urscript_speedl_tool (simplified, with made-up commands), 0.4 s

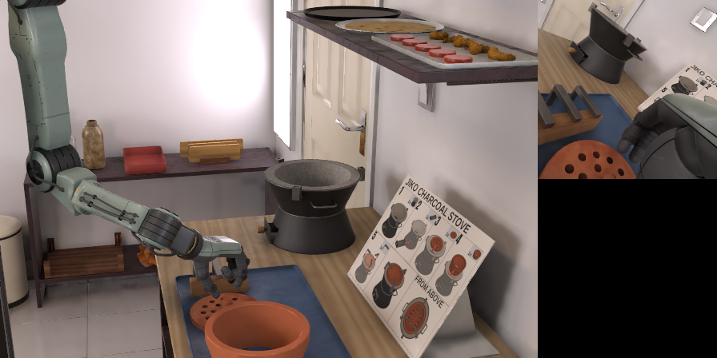R -99 776 1494, 18 97 16, 72 -24 65, 35, tips 19 29 149, 31 84 150, 8 83 150, -13 48 80. Base. Camera 860, 0 33 94, 100 0 0

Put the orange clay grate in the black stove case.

speedl(in_tool([-0.001, -0.020, 0.087, 0.00, -0.01, 0.02]), a=5)
rq_move(177)
set_thumb([0.000, 0.000, 0.000])
set_index([0.000, 0.000, 0.000])
set_middle([0.000, 0.000, 0.000])
set_ring([0.000, 0.000, 0.000])
set_base([0.000, 0.000, 0.000])
